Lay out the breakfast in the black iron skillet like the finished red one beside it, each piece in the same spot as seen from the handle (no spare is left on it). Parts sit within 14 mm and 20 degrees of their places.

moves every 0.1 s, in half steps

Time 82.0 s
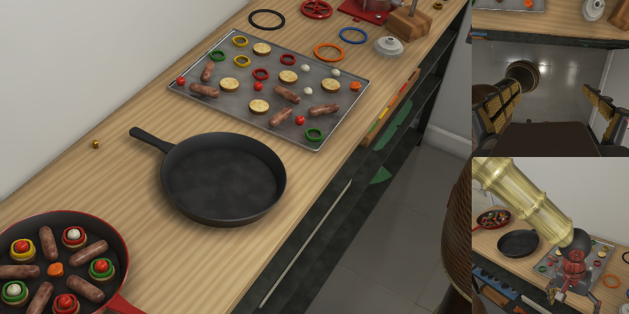C543 R677737642500600501543499590132e681595566

R502496497
B503497505
B509489517
B518478533
B527469548
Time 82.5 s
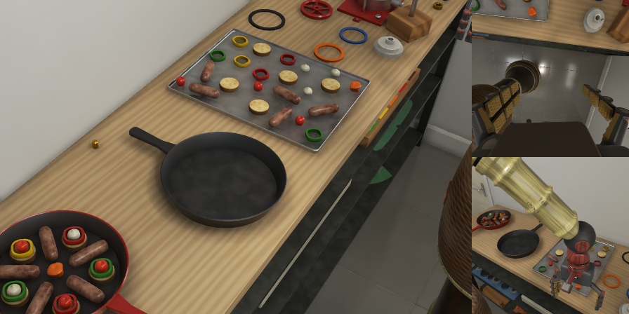C543 R666736648500600501536499593132e677596572

B533462560
R494502506 B537458567
B539456569
B538458566
B533463558
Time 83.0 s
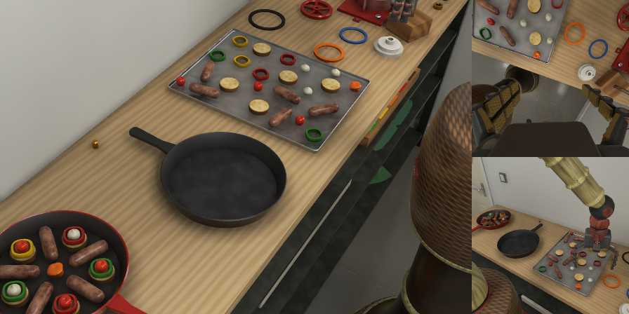C543 R622737668500600500513500599132e653595594

B526471547
B518480532
B508490516
hold
hold
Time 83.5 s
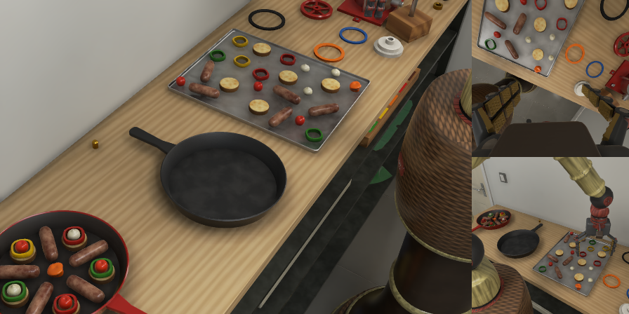C543 R608737670500600501505499600132e642595600

hold
hold
hold
hold
hold
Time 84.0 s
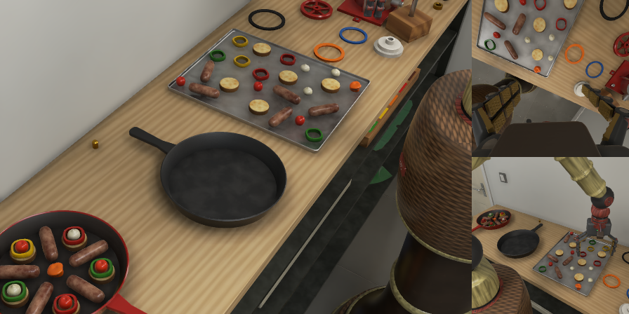C543 R608737670500600500505500600132e641595601

hold
hold
R502506492500498500460
R501518487500496500460
R500536477500494500460
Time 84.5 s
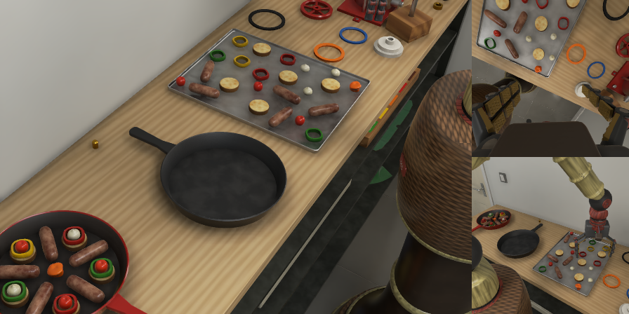C543 R608739669500600501504499600132e641596602

R501552468500490500500
R501570459500488500460
R501582456500486500460
R502592457500484500460
R502594462499484502460
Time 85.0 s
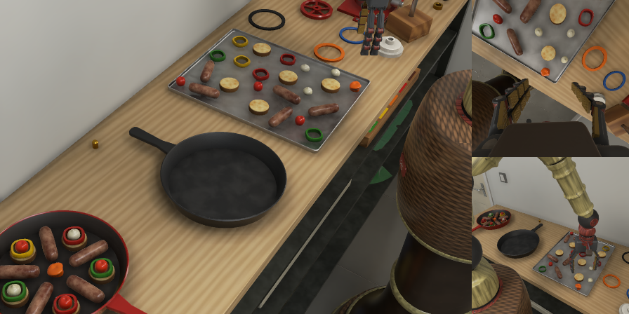C543 R608762658501600500490500600092e635604607

R503590472501486503460
R502582480502486501460
R502566485502488501464
R502552489500492500500
R501534494502494501500
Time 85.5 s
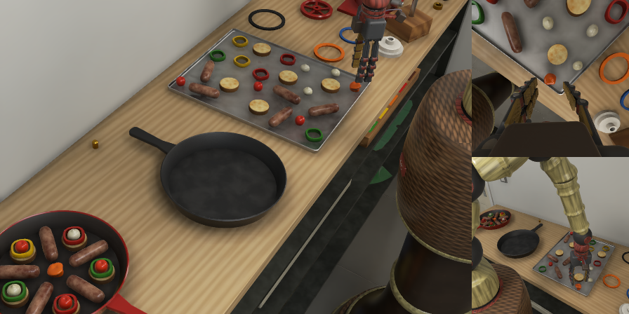C543 R607780654501600500481500598059e629616616

R502522497
R502508497
hold
hold
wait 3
R504496498
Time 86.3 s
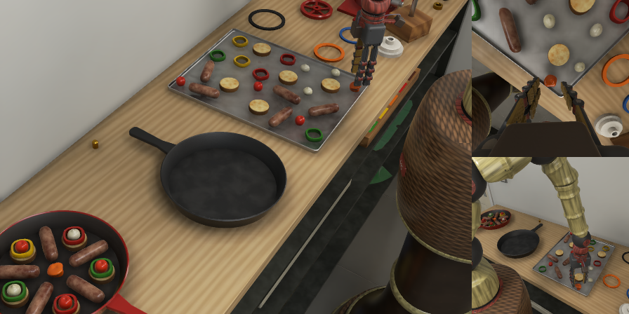C543 R607784654500600501479499598049e628618618

R504494498
hold
hold
hold
R501498498500496500500
R501502498500492500500
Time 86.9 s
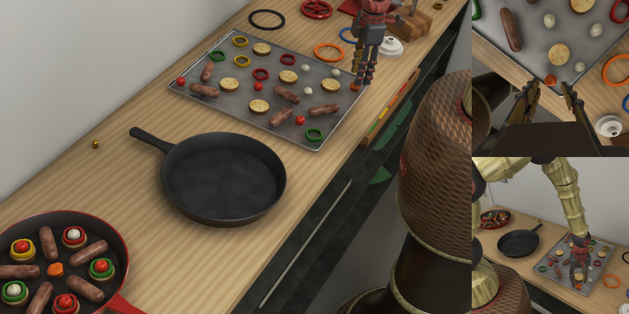C543 R607783654500600501478499598049e628618618

R504508498499490502500
R504514498499486502500
R501522498500488500500
R501528498
R502524497
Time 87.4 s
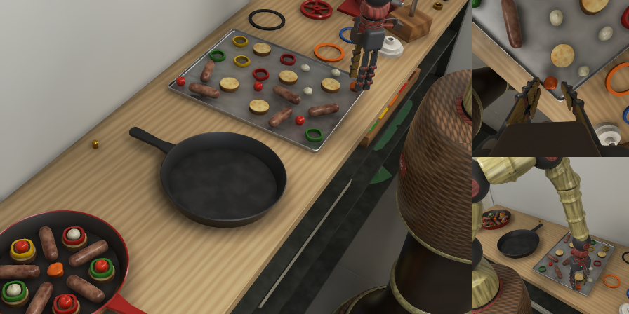C543 R608789654500600500469500595049e626623621

R502512497500500500480
R502504497
hold
R503498499
hold
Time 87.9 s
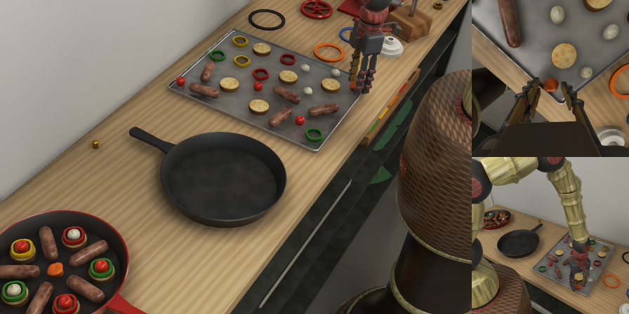C543 R608791654500600500469500595048e626624622

hold
hold
hold
hold
hold
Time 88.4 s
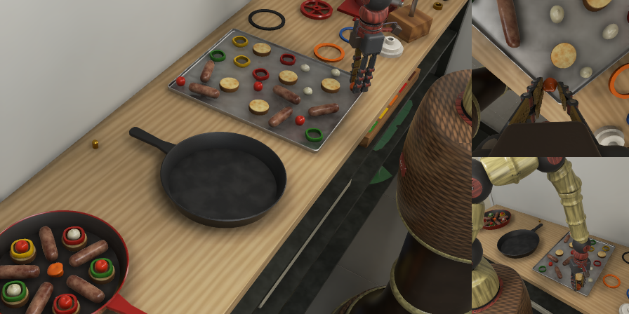C543 R608791654500600500469500595033e626624622

R502486497
R502474497
R499458497500502500500
R497448493500506500500
R487448483500518500500
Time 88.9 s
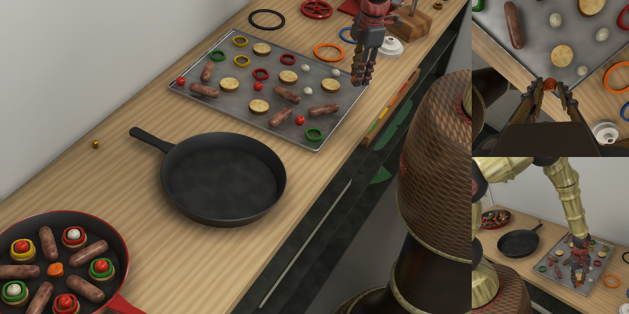C543 R607784654500600500471500596033e628618618

R478456471500530500500
R470468461500536500500
R466476456500538500500
R462484454500538500500
R462486454499538502500
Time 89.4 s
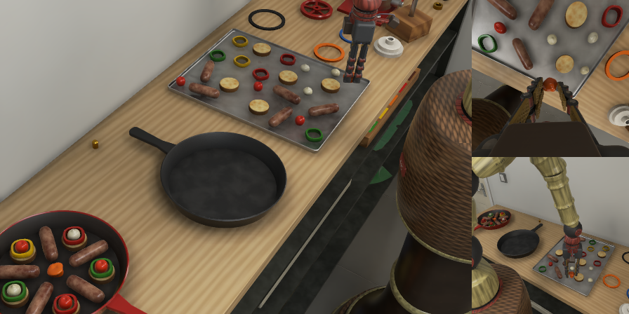C543 R598776644500600501503499600033e624612608

R462490454499538502500
R462492454499538502500
R462494454500538500500
R462494454500536500500
R463496452499536502500
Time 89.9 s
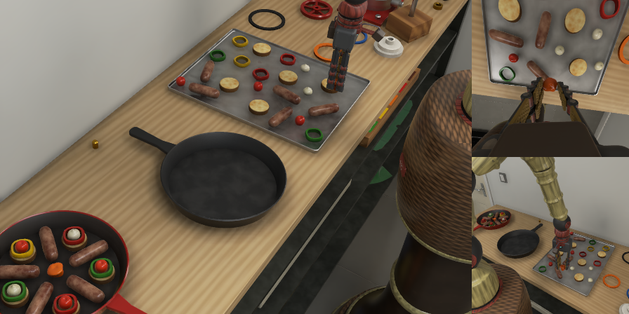C543 R587775632501600501537499593033e618611601

R461498451499538502500
R463498452499538502500
R462496454500538500500
R462496454500538500500
R460496453499538502500
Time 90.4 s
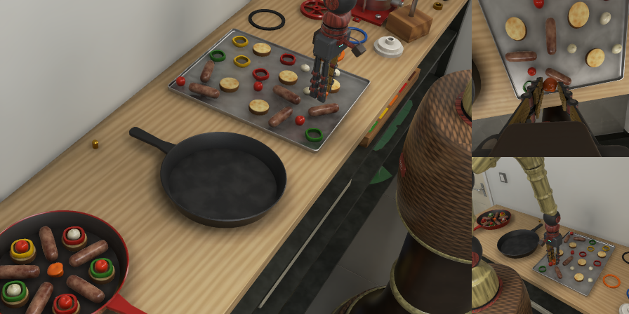C543 R576775620501600501567499574033e611611593

R460498453499538502500
R460496453499538502500
R462496454499536502500
R462496454500536500500
R463498452500538500500
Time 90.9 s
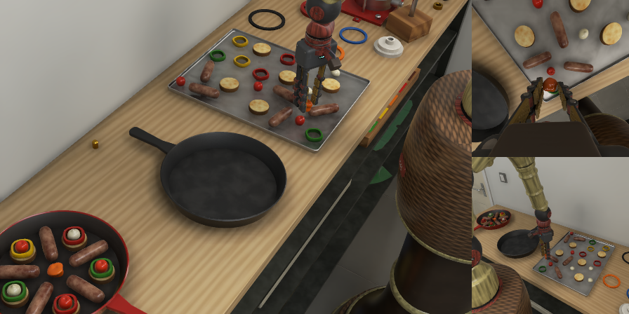C543 R565775608500600501588499547033e605612586

R461496451499538502500
R460496453499538502500
R461496456499538502500
R462498454500538500500
R462496454500536500500
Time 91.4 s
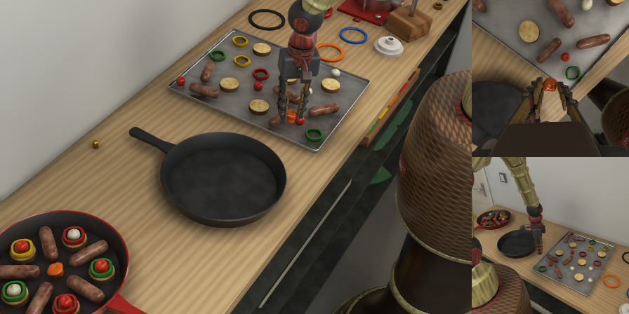C543 R555775597500600501599500516033e599613578

R462496454499536502500
R462498454499538502500
R461498456499538502500
R461496456500538500500
R462496454500538500500
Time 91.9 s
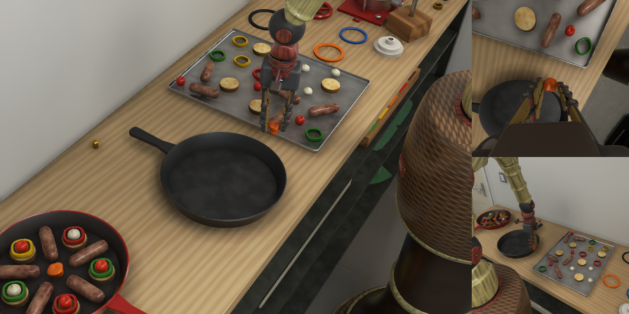C543 R544775584500600500598500482033e593615571

R460498453499536502500
R461498456499536502500
R463498457500538500500
R461496456500538500500
R461498456499538502500
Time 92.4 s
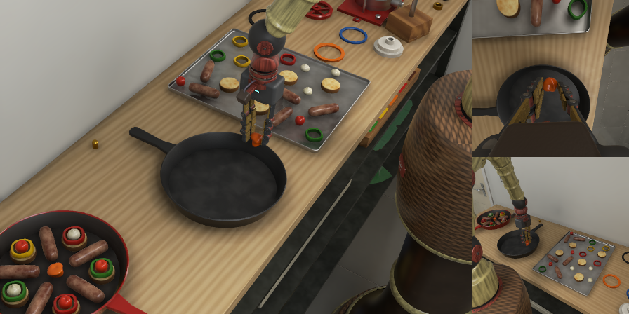C543 R531775571501600500584499446033e588618564

R461500456499538502500
R464502455499536502500
R461502456499536502500
R460504458500538500500
R465508461500536500500
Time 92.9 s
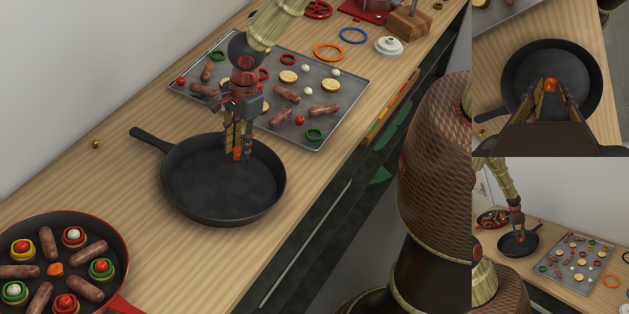C543 R520776559501600500560499420033e582623557

R471512467499532502500
R479512473499526502500
R485512482499520502500
R492510490501514503500
R499510497500508500500
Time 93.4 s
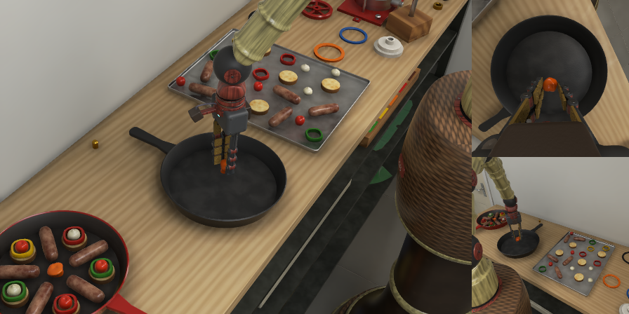C543 R514780552500600500542500409033e578628553

R500504500500504500500
hold
hold
hold
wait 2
R503496507
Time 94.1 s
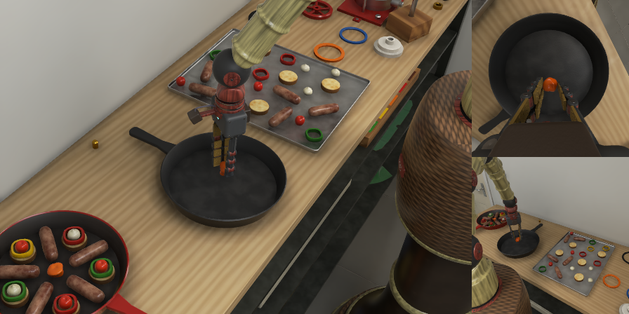C543 R514782552500600500540500408033e578629553

hold
hold
hold
hold
R502502501
R499510502
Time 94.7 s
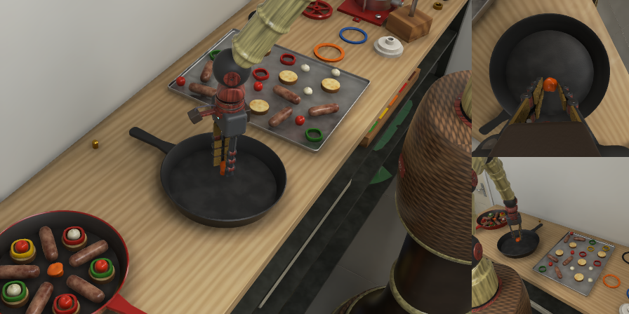C543 R514782552501600500540500408033e578629553

R498520503
R500528504
R501530503
R501526503
R503516502
